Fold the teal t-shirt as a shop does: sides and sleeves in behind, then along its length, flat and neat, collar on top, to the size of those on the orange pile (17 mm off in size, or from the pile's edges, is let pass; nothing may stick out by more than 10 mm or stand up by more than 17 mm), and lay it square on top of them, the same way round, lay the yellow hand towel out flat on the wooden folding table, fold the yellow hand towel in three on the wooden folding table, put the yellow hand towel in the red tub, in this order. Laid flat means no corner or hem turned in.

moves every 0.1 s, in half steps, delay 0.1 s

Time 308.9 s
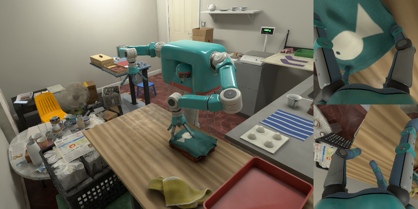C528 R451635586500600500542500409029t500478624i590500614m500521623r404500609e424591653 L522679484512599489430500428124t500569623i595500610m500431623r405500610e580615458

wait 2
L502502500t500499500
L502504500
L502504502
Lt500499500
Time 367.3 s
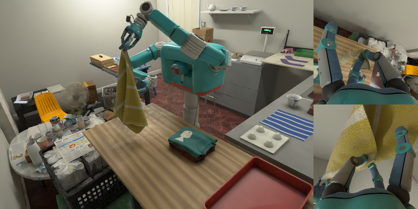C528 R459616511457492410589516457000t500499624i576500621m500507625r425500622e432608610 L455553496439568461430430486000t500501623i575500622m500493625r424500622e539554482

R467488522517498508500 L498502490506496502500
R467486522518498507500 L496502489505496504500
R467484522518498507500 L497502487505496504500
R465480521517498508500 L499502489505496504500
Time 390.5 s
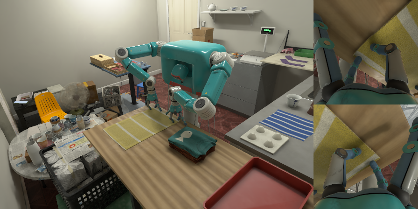C528 R479690591500600500577500564028t500479623i596500609m500521623r404500609e429589611 L519691542499600500423500437029t500521623i594500611m500479623r404500608e553634477

R497502500t500506500m500495500 L500504497498500499500t500496500m500504500
R496502499t500506500m500495500 L497504497t500496500m500504500
R496502499t500506500m500495500 L497504497
R497502497t500506500m500495500 L498502496t500497501m500504501
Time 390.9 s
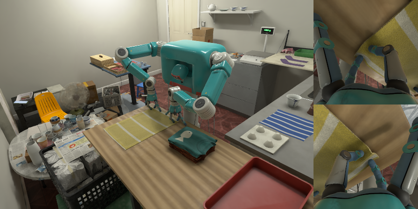C528 R479690590500600500577500563015t500487623i596500609m500515623r404500609e429589611 L518691541500600500423500437018t500516622i594500611m500484622r404500608e553634477

R497502497t500506500m500495500 L498502496t500497501
R497502497t500506500m500495500 L495504496t500497501m500504501
R496502499t500505500m500495500 L495504496t500496500m500505500
R494502498t500505500m500495500 L497504495t500496500m500505500
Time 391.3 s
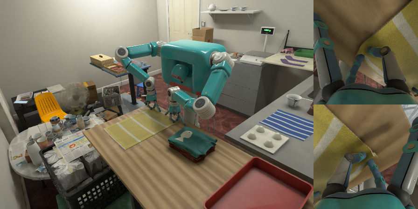C528 R478690589500600500577500563005t500492624i596500609m500511623r404500609e429588611 L518691541500600500423500437011t500511623i594500611m500487623r404500608e553633477

Rt500501500m500496500 Lt500496500m500505500
R494504498t500512493i498500502m500483490r502500502 L497504497t500496500m500505500
R494504498500500500500t500522484i496500503m500469477r504500504 L497504497t500496500m500501500
R494504498t500529476i495500504m500462464r505500504 L497504497t500496500m500499500
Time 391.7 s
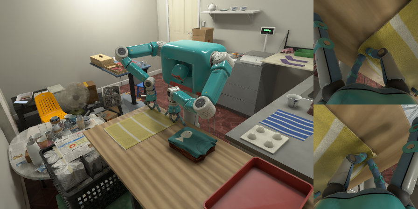C528 R478690589500600500577500563002t500494624i595500609m500510624r405500609e429587611 L517691540500600500423500437004t500508623i594500611m500491624r404500608e553633477

Ri495500504m500462465r505500504 Lt500495497i502500498m500510495r501500501
Ri495500504m500463466r505500504 Lt500485490i500500499m500525484r504500503
Ri495500504r505500504 Lt500477481i497500502m500536470r505500504
Ri494500504r506500504 Lt500475479i495500504m500537466r505500504
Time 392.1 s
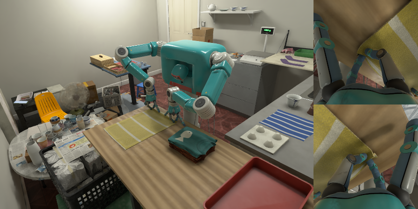C528 R477690589500600500577500563000t500495623i589500614m500509623r411500614e429587611 L517691540500600500423500437001t500506622i591500613m500491623r407500611e553633477

Ri494500504r506500504 Li496500503r505500504
Ri494500504 Li497500502m500536467r505500504
Ri494500503r505500503 Li498500501r506500504
Ri494500503 Lr506500504
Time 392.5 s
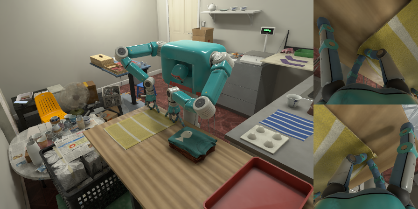C528 R477690589500600500577500563000t500495623i582500619m500509623r416500618e429587611 L517691540500600500423500437000t500505622i584500618m500492622r412500615e553633477

Li501500499r506500504
Ri495500502r502500501 Lr506500503
Rr502500501 Li503500498r506500503
Lr506500503
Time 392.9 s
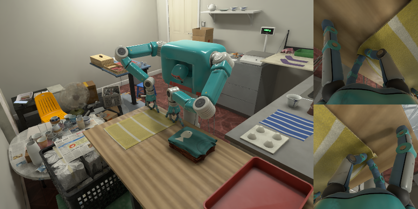C528 R477690589500600500577500563000t500495623i576500621m500509623r420500620e429587611 L517691540500600500423500437000t500505622i581500620m500492622r420500619e553633477

R497500500500500500500r502500501 L500500500r505500502
R496492499 L500494500501500498500r504500502
R494486498501500498500 L498486499r503500502
R494478498503500497500 L497478497501500498500
R493474497r501500500 L497474497503500497500
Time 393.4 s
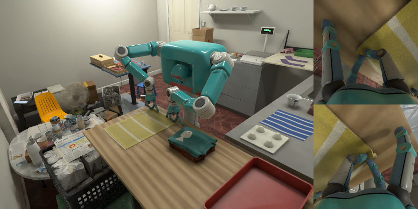C528 R476689588501600500577499564000t500495623i575500621m500509623r421500621e429586611 L516690540501600500423501437000t500505622i582500620m500492622r423500621e552632477

R493472497503500497500 L495472496503500497500
R492472494504500495500r502500501 L492470494503500497500
R489470491504500495500r503500501 L490470490504500495500e492478491
R488468490504500495500 L489470488505500494500e493476489
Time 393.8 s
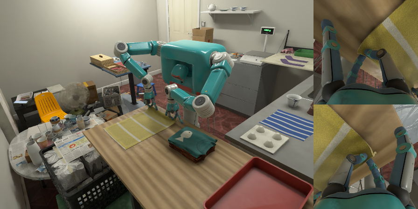C528 R475684587504600502577496563000t500495623i575500621m500509623r422500621e429579612 L515684539503600502423504437000t500505622i582500620m500492622r424500622e551629475

R484468487504500495500 L484470487504500495500
R483470486505500497500 L483470486504500495500
R480474486507500495500 L481472485505500494500
R480474484506500492500e506474505 L480474484506500492500
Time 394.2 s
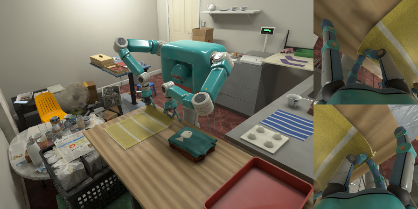C528 R471677584507600506577490563000t500495623i575500621m500509623r425500622e430569614 L511677535508600506423510437000t500505622i582500619m500492622r424500622e550624473

R477476481508500491500 L477476481506500492500
R475478480508500491500 L474476479508500491500
R472480480508500491500 L472480477508500491500
R471486479508500491500 L472486477506500492500
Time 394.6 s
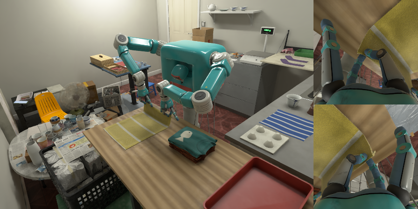C528 R466672580514598511576482562000t500496623i575500621m500509623r425500622e430567616 L506673531514598512424518438000t500505622i582500619m500492622r424500622e548620472

R470490476506500492500 L470490476506500492500
R470492476506500492500 L472492475506500492500
R470494476506500492500 L470494473506500492500
R469496475506500492500e499520489 L469496475506500492500
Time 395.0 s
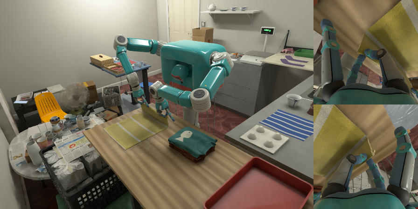C528 R460670575519597516575475561000t500496623i575500621m500509623r425500622e429570617 L500671526519597516425525439000t500505622i582500619m500492622r424500622e547619472

R468500476506500492500e499520489 L469500475506500492500
R470504476506500492500e500526484 L470504473506500492500
R470508476506500492500 L470508473505500494500
R470512476505500494500 L470510476505500494500
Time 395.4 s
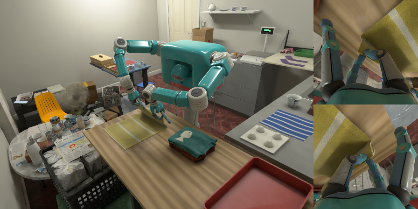C528 R452671569526594521573467560000t500496623i575500621m500509623r425500622e429576614 L492672520526594522427534440000t500505622i582500619m500491622r424500622e543618475

R471514479505500494500 L474512479505500494500
R472514480507500495500 L474514479505500494500
R477516481507500495500 L475516480504500495500
R478518482504500495500 L479518481502500494500
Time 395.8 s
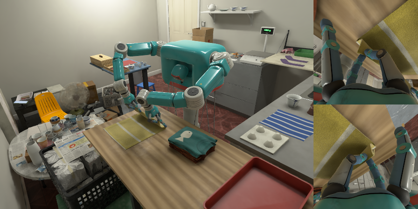C528 R446674564530592525571460558000t500496623i575500621m500509623r425500622e430584609 L486675515531592525429540442000t500505622i583500619m500491622r424500622e538618479

R480520486504500495500 L481518482502500494500
R482520488504500495500 L481518485504500495500
R484520487503500497500t500527478e511526480 L484520487503500497500
R488520490503500497500e512524479 L488520490503500497500
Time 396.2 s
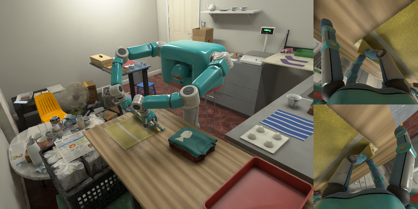C528 R442679560534590528569456557000t500496623i575500621m500510623r425500622e432591605 L482680512534590528431544443000t500505622i583500619m500491622r424500622e534619484

R489520491 L489520491
R491520495501500498500m500462465 L491518492501500498500
R493518497501500498500 L495518493501500498500
R495514496501500498500 L497514495501500498500
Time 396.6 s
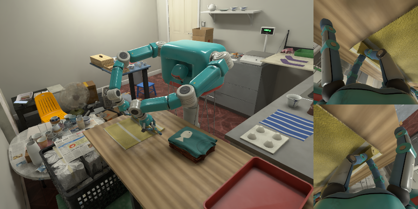C528 R439684558536589529569454556000t500496623i575500621m500510623r425500622e434597602 L480685510536588530432547444000t500505622i583500619m500491622r424500622e531620489

L500508497
hold
hold
R500496500500498503500t500526479m500463467 L500494500497500503500t500478481i503500498m500535468
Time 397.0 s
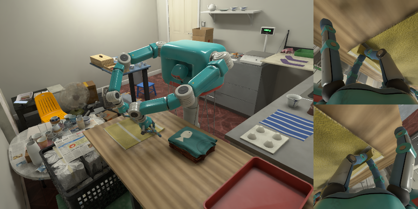C528 R439686558537588529568453556000t500496623i575500621m500510623r425500622e434598601 L479686509537588530432547444000t500505622i583500619m500491622r424500622e530620490

R498494499499498504500t500512489i506500497m500476481r494500497 L498492499496500505500t500490490i504500497m500522482r495500497
R497494497498500506500t500488498i515500492m500504496r486500492 L497492497495500506500t500513499i509500494m500495497r486500492
R497494497494500508500t500472501i516500491m500523500r480500487 L497492497495500506500t500525502i513500490m500475501r485500491
R497494497492500509500t500473501m500528501r485500490 L497494497494500508500t500527503m500470502
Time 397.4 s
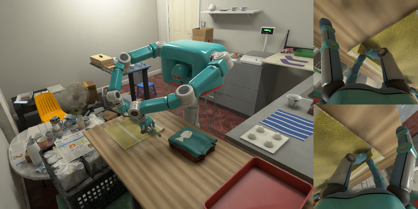C528 R438685557534589529569455557002t500493622i580500619m500509622r420500620e434597601 L478686509534590528431544443002t500508620i584500618m500492621r420500620e531620488

R495494496491500511500t500477501i509500493m500525502r490500493 L496494499491500511500t500522502r492500494
R494494495490500512500t500490500i506500495m500512501 L495494496490500512500t500510500i503500497m500488501r493500494
R494494495489500514500t500497500 L495494496489500514500t500503500i501500499m500497500
R495494496489500514500 L495496496489500514500i501500499
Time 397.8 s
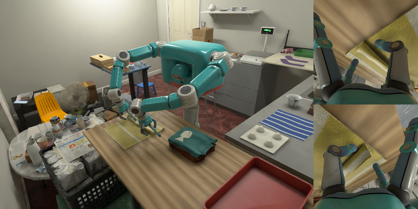C528 R437685556527594523572465559056t500465623i594500611m500535623r404500609e433593603 L477685507527594522428535440057t500535623i596500609m500465623r406500611e533619485

R498494496489500514500m500499500e496474505 L495494496489500514500t500499500
R497494497487500516500 L497494497489500514500
R497494497489500514500 L498494499489500514500
R498494499490500510500 L498494499490500512500
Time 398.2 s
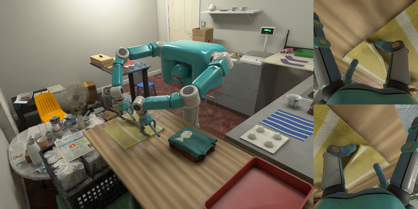C528 R435684555515598514576480562056t500465623i596500609m500535623r404500609e431587605 L475684506516598513425520438057t500535623i596500609m500465623r405500610e537618480

R498494499492500507500 L498496499492500509500
R498494499496500505500 L500496500
hold
hold
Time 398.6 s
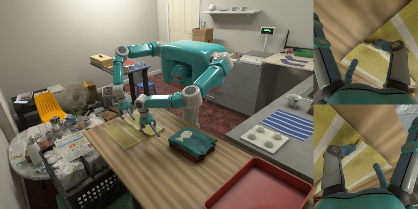C528 R435684554511599509576486563056t500465623i596500609m500535623r404500609e431585606 L475684506510599509424514437057t500535623i596500609m500465623r405500610e538617479

hold
R494494495497500503500t500503500m500496500 L492494494497500503500t500497500m500503500
R483492486495500506500t500511500m500488500 L483490486496500505500t500488500m500512500
R478488480494500508500t500512500 L475486480494502508500
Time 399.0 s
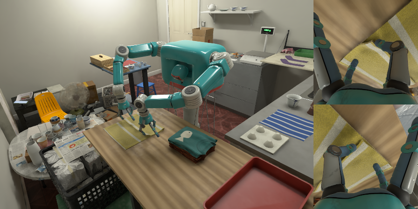C528 R433683553508599508577489563049t500468623i596500609m500531623r404500609e431585606 L473683504509599507423511437050t500531623i596500609m500468623r405500610e537617480

R475484477492500509500t500507498i499500501m500488497r501500501e505490491 L473484476492500509500t500496499i499500500m500506499r499500499
R470476476491500508500t500502500i501500499m500497500r500500499e503488493 L472480477492500509500t500487495i497500503m500520492r501500501
R470472476492500509500t500506498i499500501m500490496r501500500 L470472476492500509500t500497499i501500500m500504499r499500499
R470466476491500511500t500515494i497500503m500481491r503500502 L469466478491500511500t500489496i498500502m500514494r500500499
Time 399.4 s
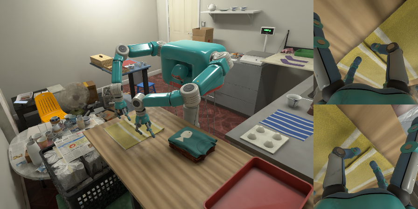C528 R426679547502600502577497564031t500477622i596500609m500522622r406500610e432583605 L466680499502600502423503437022t500519620i595500609m500484619r406500611e535613480

R470458476490500512500t500501500i500500499m500498500r498500498 L469458478491500511500t500504503i501500499m500494504r498500498
R470454476491500511500t500496502i501500499m500507503r498500498 L470454476491500511500t500498500i499500500m500504500r499500499
R470452476491500511500t500492504r498500498 L470452476491500511500t500506503i503500497m500492504r497500497
R469452475492500509500r498500498 L469450478492500509500
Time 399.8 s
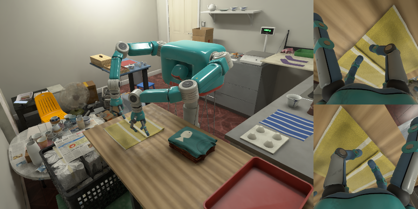C528 R420670542494600495577508563028t500478622i596500609m500520622r409500613e432578605 L459671493494600495423493437022t500519622i593500612m500484621r407500612e533608480

R469450475494500508500r498500498e507478495 L469450478494500508500i502500498
R472452477495500506500 L471452479495500506500i502500498
R474454479496500505500 L472454480495500506500
R478456480496500505500r496500497 L474456481496500505500i502500498
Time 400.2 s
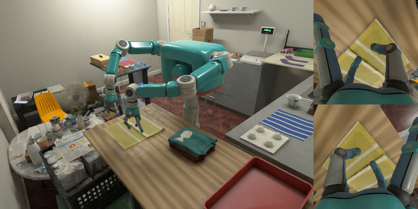C528 R414662537490599492576513563032t500477623i596500608m500522623r410500614e433575604 L453662489490599492423487437031t500522623i592500612m500478623r408500612e531603481

R478460482496500505500 L477458484496500505500i502500498
R481464485497500503500 L481464485i502500498
R486470489497500503500r497500497 L486470489496500502500
R492482494r497500497 L492482494
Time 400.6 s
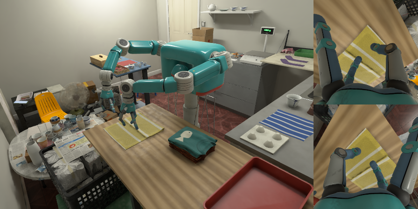C528 R409654533487599489576517563032t500477623i596500608m500522623r407500611e434573603 L448654485487599490424484437031t500523623i590500613m500478623r408500612e528598484

R498492499r497500497 L498492499
Rr498500498
hold
R502498501
R502506501r498500498e490532510 L502506501e501510498
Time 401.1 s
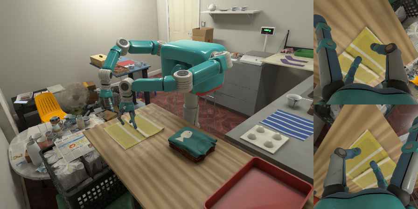C528 R408653532486598489576518563032t500477623i596500608m500522623r408500613e434573603 L447653484487598489424483438031t500523623i590500614m500478623r408500612e527597485

R502522501r498500498e480572522 L502522501e501522498
R499540504r498500498e477600525 L502538501e500534497
R497548503e484606520 L500546503e500540497
R500556503e489606514 L502554501e500546497
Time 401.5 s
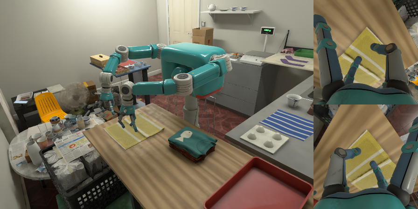C528 R408659532486598489576517563032t500477623i596500608m500522623r410500614e431586607 L447660484487598489424483438031t500523623i590500614m500478623r408500612e527601484

R504550501r496500497e492594509 L502550501e500544497
R504546501e495586506 L502544501e500542497
R502540501e497580503 L502540501e500540497
R502534501r497500497e497574503 L502536501e501536496
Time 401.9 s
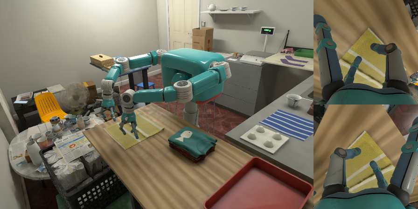C528 R408672532486598489576518563032t500477623i596500608m500523623r407500612e429611609 L447672484487598488424483438031t500523623i590500614m500478623r408500612e527613484

R502524501r497500497e499566502 L502524501e501530496
Rr497500497e502546501 L502508501e501514496
Rr498500498
hold
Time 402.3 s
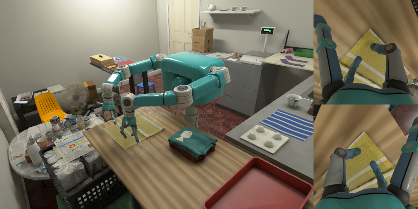C528 R408675532486598489576518563032t500477623i596500608m500523623r407500612e429620610 L447675484487598488424482438031t500523623i590500614m500478623r408500612e527616483

hold
R502500501r498500498
Rr498500498 B501500500
Rr498500498 B507500500
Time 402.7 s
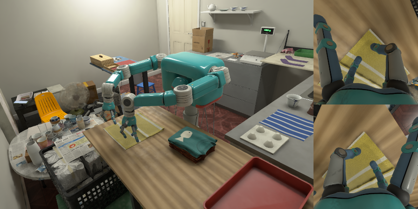C528 R408675532486598489576518563032t500477623i596500608m500523623r409500613e429620610 L447675484487598488424483438031t500523623i590500614m500478623r408500612e526616483

B514500500
B515500500
Rr496500497 B509500500
hold
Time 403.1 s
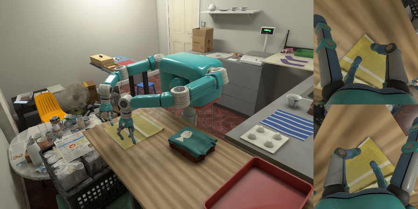C528 R403676529487598489576517563032t500477623i596500608m500523623r410500614e425620607 L443676481487599489424483438031t500523623i590500614m500478623r408500612e523616480

hold
Rr497500497
Rr497500497
Rr497500497
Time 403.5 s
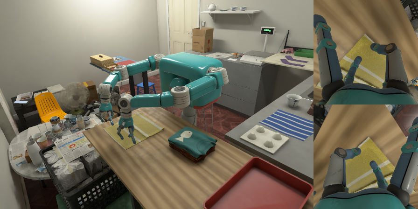C528 R404675529486598489576518563032t500477623i596500608m500523623r407500612e425620607 L443676481487598489424483438031t500523623i590500614m500478623r408500612e522616480

Rr498500498
hold
hold
Rr498500498
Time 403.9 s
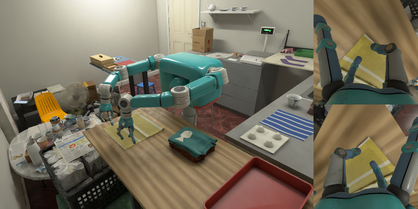C528 R404675529486598489576518563032t500477623i596500608m500523623r408500613e425620607 L443676481487598489424483438031t500523623i590500614m500478623r408500612e522616480

Rr498500498
R504502501501500498500r498500498 L500502503501500498500
R503510500504500495500 L500510503504500495500
R503518497506500492500 L497516503505500494500
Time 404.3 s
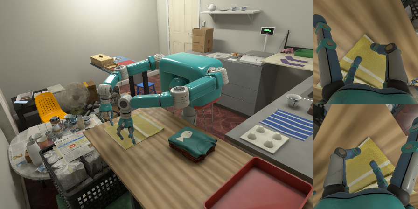C528 R404676529487599489576517563032t500477623i596500608m500523623r410500614e425621606 L443676481488599489424484438031t500523623i590500614m500478623r408500612e522617480

R504520498508500491500r496500497 L497520503507500495500
R504522498508500491500 L497522503508500493500
R503524500508500491500 L497524503506500492500
R503526500508500491500r497500497 L497524503505500494500
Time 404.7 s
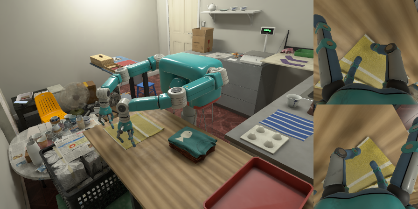C528 R405682528495600496577507564032t500477623i596500608m500523623r407500612e428624600 L442682482494600495423492437031t500523623i590500614m500478623r408500612e518620487

R503524500506500492500r497500497 L497524503504500495500
R503520500504500495500r497500497 L499520502503500497500
R503514500503500497500r498500498 L499516502503500497500
R502508501
